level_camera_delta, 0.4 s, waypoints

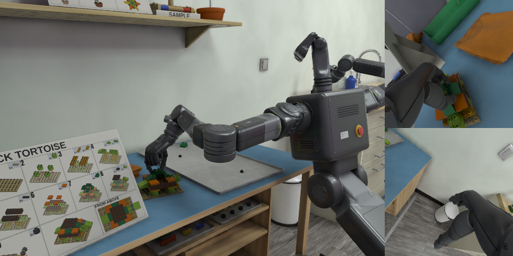R 677 250 1690, 0 100 0, -58 0 81, 96, tips 15 -12 123, 21 106 124, 4 106 125, -13 107 122, -28 104 102. L -136 434 1159, 0 100 0, 88 0 47, 14, tips 14 -27 124, 15 -67 125, 7 -45 62, -10 -43 56, -22 -42 51. Base. Camera 1254, 0 23 97, 100 0 0

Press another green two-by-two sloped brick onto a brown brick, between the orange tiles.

R500500500 L500504500500500500486t503468487i506533486m500500500r500500500l500500500 B500500500
